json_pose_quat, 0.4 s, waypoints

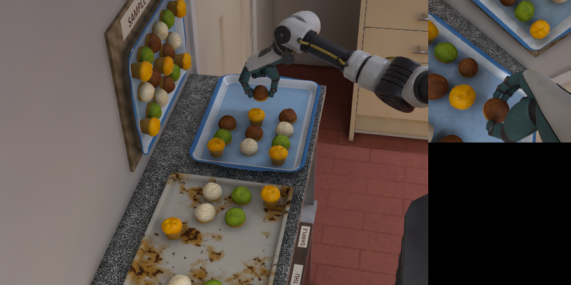R 527 -604 66, 0 0 -100, 100 1 0, 37, tips 15 20 124, 24 72 125, 7 73 125, -10 41 59, -22 41 54. Base. Camera 236 817 1112, 22 -73 -64, -97 -24 -6
{"arm": {"position": [0.527, -0.604, 0.066], "rotation": [0.002, -0.705, -0.709, 0.001], "gripper": 0.037, "thumb": [0.015, 0.020, 0.124], "index": [0.024, 0.072, 0.125], "middle": [0.007, 0.073, 0.125], "ring": [-0.010, 0.041, 0.059], "little": [-0.022, 0.041, 0.054]}, "base": [0.000, 0.000, 0.000]}

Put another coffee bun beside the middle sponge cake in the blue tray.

{"arm": {"position": [0.526, -0.604, 0.041], "rotation": [0.001, -0.705, -0.709, 0.001], "gripper": 0.022, "thumb": [0.015, 0.024, 0.123], "index": [0.024, 0.070, 0.125], "middle": [0.006, 0.071, 0.124], "little": [-0.021, 0.040, 0.054]}}
